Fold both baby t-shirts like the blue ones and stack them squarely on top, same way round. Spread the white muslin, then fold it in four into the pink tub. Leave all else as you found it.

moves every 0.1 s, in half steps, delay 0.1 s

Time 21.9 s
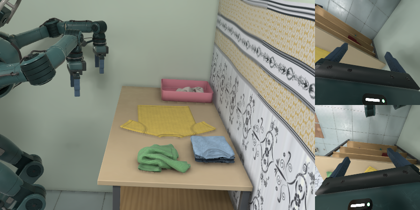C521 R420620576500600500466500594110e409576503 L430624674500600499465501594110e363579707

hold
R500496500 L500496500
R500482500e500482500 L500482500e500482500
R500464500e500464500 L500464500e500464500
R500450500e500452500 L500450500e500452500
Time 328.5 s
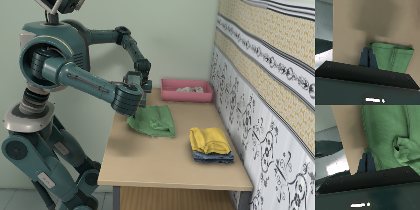C521 R478653596496593537600504501003e478596501 L484657645495597522600505501003e455582698

R519478500500500516500 L514488501498500520500
R522480501500500516500 L516488500498500520500
R526482500500500516500 L516490500500500519500
R529486501499500517500 L516492500500500519500
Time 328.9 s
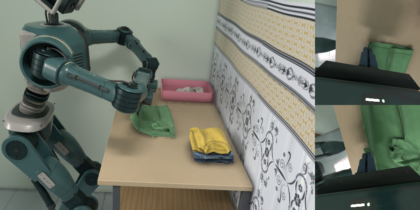C521 R483649595485592537599516501003e479595501 L487654645481596521598519501003e458581695

R531490500499500517500 L517496501500500519500
R529494498502500518500 L517498501498500520500
R528496499500500516500 L516500500498500520500
R526500500500500516500 L518500498498498520500
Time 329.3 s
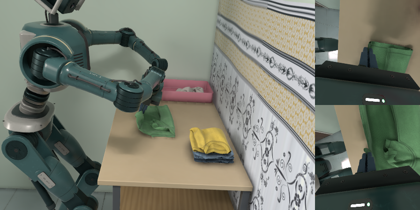C521 R489647595474589538596528501003e480595504 L490653645468592520595533501003e462582691

R526504500499500517500 L516502500498498520500
R528506499499500517500 L516504500498500520500
R526506500500500516500 L516506500498500520500
R526508500500500516500 L516506500498500520500
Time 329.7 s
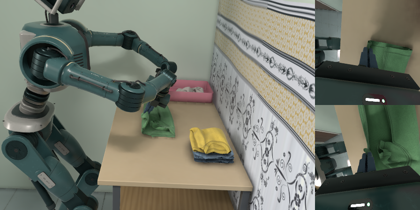C521 R495648595462585537591540501003e481597509 L494654645453586519588548501003e467585683

R528510499500500516500 L514508501498498520500
R529512501500500516500 L513508499498498520500
R531516500499500517500 L516510500498500520500e521514457
R528518499498500515500 L515512498500500519500e522508451
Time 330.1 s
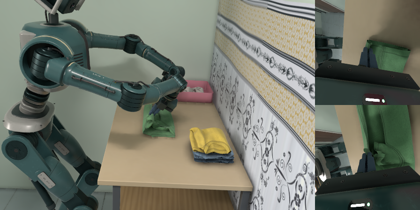C521 R501650595452579537586551501003e482599517 L497656645441579517580560501003e471588675

R516514500 L509508499500500512500
hold
R500500500
hold
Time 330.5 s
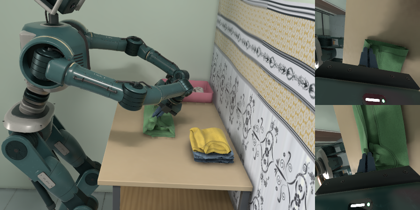C521 R503652595449578536584554501003e482600520 L498657645437576517577564501003e472589671

hold
hold
R503504501 L505502501501500502500
R507510500 L510504501499500503500
R507512500501500502500 L511506498500500504500
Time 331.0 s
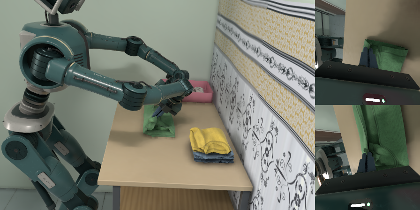C521 R503652595449578537584554501003e482600520 L499657645437576517577564501003e473589671

R507508500 L509504499500500504500
R507504500 L507502500
R507504500500500500510 L507502500499500503510
R504502500500500500507 L507500500499500503507
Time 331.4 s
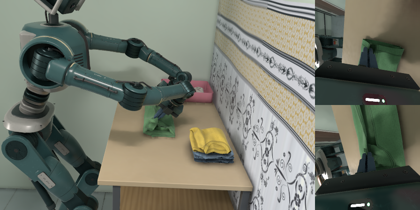C521 R505654595449578537584555501003e482601522 L501658645435574517575566501003e474591667

R503500501500500500511 L504498500501500502512
R503496501
R504494500500500500516 L503496501500500500512
R504494500 L504494500
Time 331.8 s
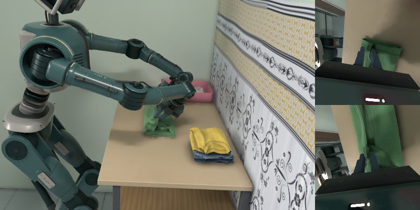C521 R506654595449578537584555501019e482601522 L502658645434573517574567501018e474591666

R504492500499500498500 L506492499499500498500
R507488500500500493500 L507488500499500491500
R510482496501500486500 L511484503498498485500
R513476494500500484500 L513478502497498480500
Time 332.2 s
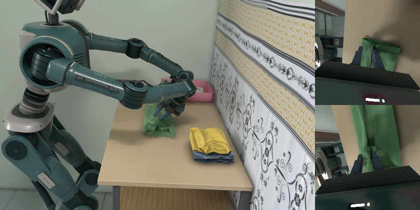C521 R507652595450579537585553501028e482599522 L503656645436575517576565501028e474590666

R518470491498500482500 L515472502497498480500
R520462490500500481500 L521466504497498480500
R519460489501500483500 L521466504498498482500
R512474493501500490500 L513478502498498489500
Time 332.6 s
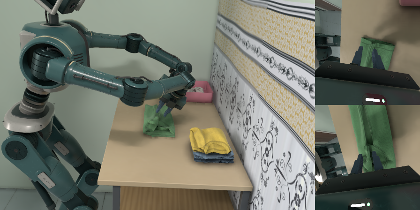C521 R510646594461584537591542501028e483595517 L506650646446583514584554501028e472585673

hold
hold
hold
L500500500
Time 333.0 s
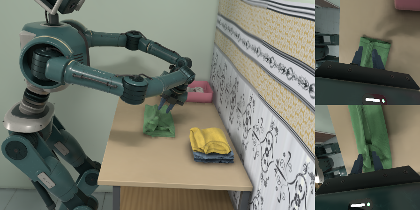C521 R512643593465586537593538501028e483593516 L508648646450586513587550501028e472583674

L500500504 B500498500
L501500509e498494504 B500495500
L499500514e497490507 B500493500
L500500519 B499490500
L500500526 B499488500
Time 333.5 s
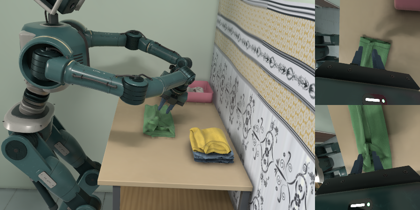C521 R512643591465586537593538501028e483593514 L508648646450586513587550501028e472582673

R500500500 L499500529 B499486500
L500500531 B500485500
L500500531 B500485500
L499500529 B500485500
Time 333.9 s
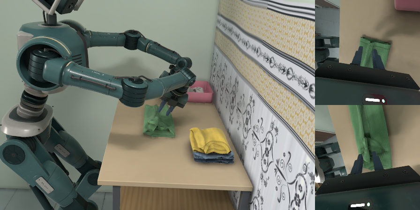C521 R512643586465586537593538501028e483593509 L508648646450586513587550501028e470581671

L501500528 B499486499
L500500523 B499488500
L500500519 B499491500
L499500514 B500494500
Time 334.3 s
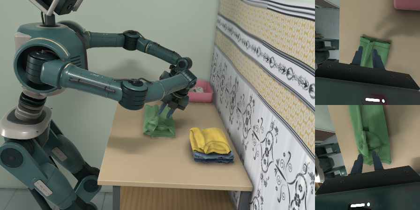C521 R512643580465586537593538501028e483593503 L508648646450586513587550501028e469581667

L500500507 B500496500
L499500503
hold
hold
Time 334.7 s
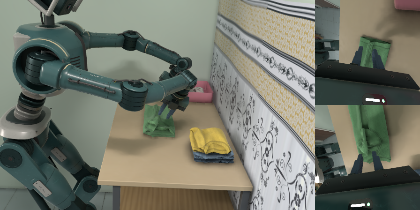C521 R512643578465586537593538501028e483593501 L508648646450586513586550501028e468581667

hold
hold
R493488485500488493500 L500500500502486496500
R486474473501474486500 L498502501503472493500
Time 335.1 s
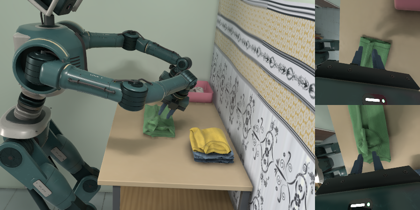C521 R512643578465586537593537502028e483593501 L508648646450586513587550502028e468581667

R483466464500468481500 L497502502504464491500
R483470464500468481500 L499502503504464491503
R486472462498468482500 L501502502505466492500
R485474460498466482500 L499504503505466492500
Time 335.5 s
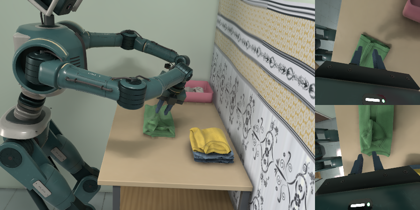C521 R509636570469590529594525523028e482589494 L508648646454589504586544525031e466582671

R483476461498466482500 L499504503504466491500
R484478458500468481500 L498502504504464491500
R485484460501468483500 L497502502505466492500e481492523
R486488457500468484503 L497504502505466492500
